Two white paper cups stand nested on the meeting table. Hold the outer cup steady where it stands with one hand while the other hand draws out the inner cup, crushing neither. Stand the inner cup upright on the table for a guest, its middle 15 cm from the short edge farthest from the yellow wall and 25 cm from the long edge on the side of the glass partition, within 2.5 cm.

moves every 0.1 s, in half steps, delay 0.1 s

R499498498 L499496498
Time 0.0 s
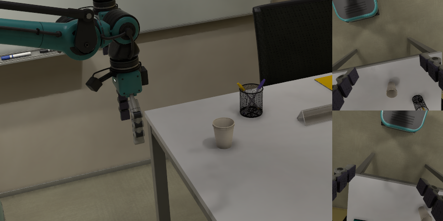C527 R473653530500600500468500595116e383563479 L452646625500600500468500595116e362564568

R499504498 L499502498
R499518498e504518502 L499516498e504518502
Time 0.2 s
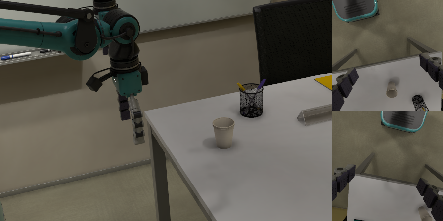C527 R473653530500600500468500595116e383563479 L452645625500600500468500595116e362564569

R497534500e503536500 L499536498e503536500
R497546500e501550502 L499548498e501550502
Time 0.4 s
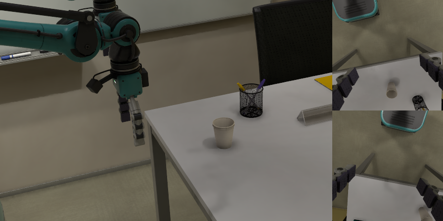C527 R473655530500600500468500595116e384564479 L452647625500600500468500595116e363565569

R497544500e500554500 L499546498e501554502
R498532497e500542500 L498532497e500542500
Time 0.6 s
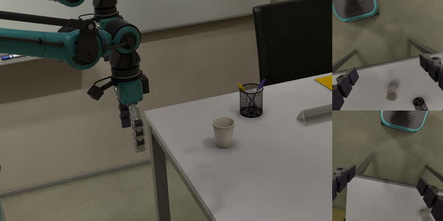C527 R473659530500600500468500595116e384568479 L452652625500600500468500595116e363569569

hold
hold
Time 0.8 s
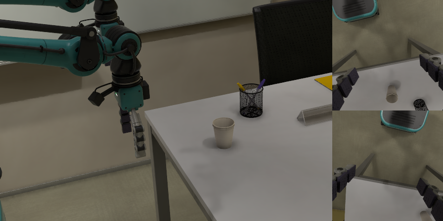C527 R473662530500600500468500595116e384572479 L452655625500600500468500595116e363573569

hold
hold
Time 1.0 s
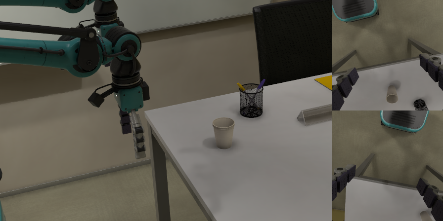C527 R473663530500600500468500595116e383573479 L452655625500600500468500595116e362574568

hold
hold
R507506512507504500477 L505506504498492497477
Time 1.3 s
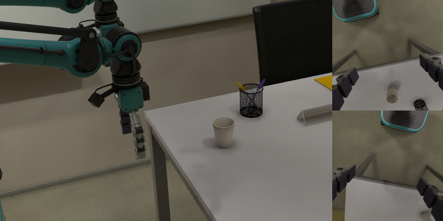C527 R473663530500600500468500595116e383573479 L452655625500600500468500595116e362574569

R515514529514510499500 L515518509495482491500
R530528552526518501500 L529534515489468486500
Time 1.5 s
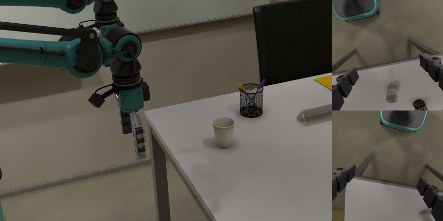C527 R474663531500600502469498595116e384573479 L452656625501600499466501594116e363574569

R540536572536526500500 L541548521484458479500
R549544586542532503500 L549558525479448476500
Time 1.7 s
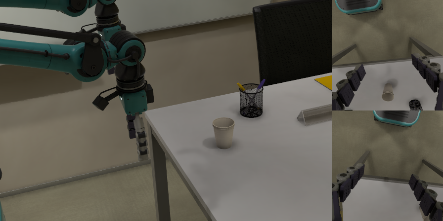C527 R477666536500600509474491596093e386573480 L455659626505600496457506590093e364574570

R551546592546538505500 L554562527478444474500
R552546594549540508500 L554560527475442477500
